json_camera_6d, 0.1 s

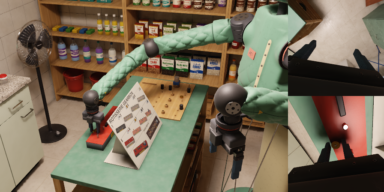R -274 192 1826, 2 86 51, 92 17 -34, 33. L 232 190 954, 3 86 50, 33 47 -82, 110. Base. Camera 1135, -3 -86 -50
{"right": {"position": [-0.274, 0.192, 1.826], "rotation": [0.384, -0.476, 0.791, 0.923, 0.175, -0.343], "gripper": 0.033}, "left": {"position": [0.232, 0.190, 0.954], "rotation": [0.944, -0.188, 0.273, 0.330, 0.467, -0.820], "gripper": 0.110}, "base": [0.000, 0.000, 0.000]}

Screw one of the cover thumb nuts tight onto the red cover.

{"right": {"position": [-0.274, 0.192, 1.825], "rotation": [0.379, -0.477, 0.793, 0.925, 0.171, -0.339], "gripper": 0.036}, "left": {"position": [0.232, 0.190, 0.954], "rotation": [0.944, -0.189, 0.272, 0.330, 0.466, -0.821], "gripper": 0.110}, "base": [0.000, 0.000, 0.000]}
